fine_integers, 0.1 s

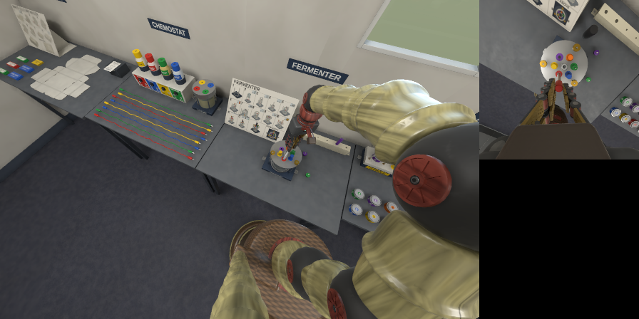R 482 151 1075, 0 0 -100, 54 -84 0, 16. Base. Camera 33 218 1722, 40 17 -90, 40 -92 0
48210,15103,107516,-30125,-8870,-5,1581,0,0,0

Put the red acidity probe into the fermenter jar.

48146,15135,107049,-30127,-8871,-15,1085,-1,-3,2
